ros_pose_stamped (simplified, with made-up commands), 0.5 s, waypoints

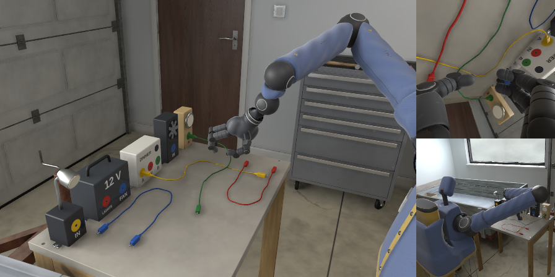R 728 -257 97, 60 -3 -80, 67 57 48, 39, tips 0 -32 158, 15 29 160, -15 30 160. Base. Camera 254 779 667, 41 -81 -42, -89 -46 2
pose: {position: {x: 0.7283, y: -0.2573, z: 0.0973}, orientation: {x: 0.444, y: 0.839, z: 0.136, w: 0.285}}
gripper: {position: 0.0389}
thumb: {thumb_x: 0.0000, thumb_y: -0.0317, thumb_z: 0.1583}
index: {index_x: 0.0152, index_y: 0.0295, index_z: 0.1603}
middle: {middle_x: -0.0152, middle_y: 0.0299, middle_z: 0.1600}
base: {forward: 0.0000, left: 0.0000, turn_left: 0.000}

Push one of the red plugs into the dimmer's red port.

pose: {position: {x: 0.6799, y: -0.3388, z: 0.0732}, orientation: {x: 0.642, y: 0.764, z: -0.016, w: 0.058}}
gripper: {position: 0.0391}
thumb: {thumb_x: 0.0000, thumb_y: -0.0314, thumb_z: 0.1588}
index: {index_x: 0.0152, index_y: 0.0302, index_z: 0.1602}
middle: {middle_x: -0.0152, middle_y: 0.0300, middle_z: 0.1599}
base: {forward: 0.0000, left: 0.0002, turn_left: 0.000}
